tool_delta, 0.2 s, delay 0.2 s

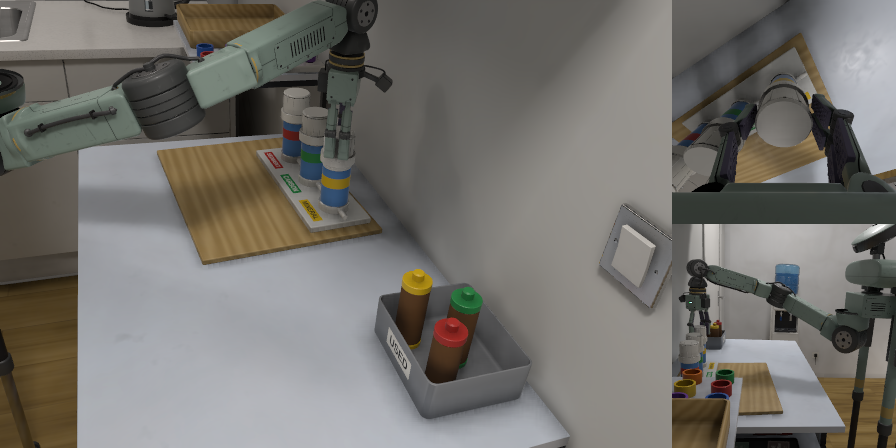R 45 483 1061, 0 100 -1, -13 -1 -99, 68. Base. Camera 652, 4 53 85, 100 -8 0

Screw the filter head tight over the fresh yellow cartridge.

R499500500500500400500 B500500500
